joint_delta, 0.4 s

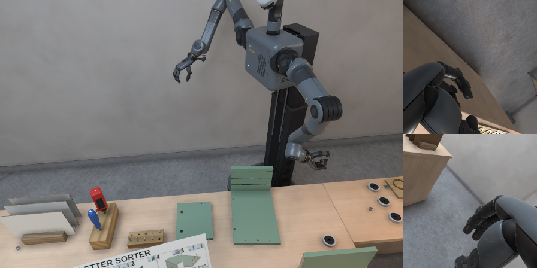R joints 8 132 -50 139 -12 -17 130, 436 -339 299, 13 1 -99, 99 0 13, 37, tips 17 20 124, 26 73 125, 6 73 125, -15 73 121. L joints 29 85 -120 124 64 -66 37, -78 417 86, -95 31 9, 10 2 100, 14, tips 17 -25 108, 26 -68 109, 6 -44 74, -13 -41 67. Torso joints 755. Base. Camera 827 1133 1084, -24 -74 -63, -93 36 -6

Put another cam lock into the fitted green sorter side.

R500500500500500500500501t500500500i500500500m500500500r500499500 L432574510459542627645499t500501500i500500500m500500500r500500499 B500500500
